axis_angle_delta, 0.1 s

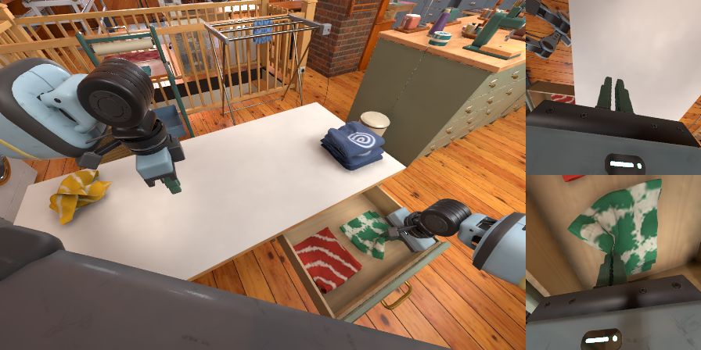R 500 -335 719, 14 12 -98, 77 61 19, 3. L 383 260 989, -1 2 -100, 81 59 0, 8. Base. Head 12 50. Camera 184 16 1318, 63 13 -77, 21 -98 0

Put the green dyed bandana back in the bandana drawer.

right position: -0.9 -0.8 -0.2; rotation: -0.62 0.78 0.00 3.4; gripper: 0.0
left gripper: 0.9
base: 0.0 0.0 0.0
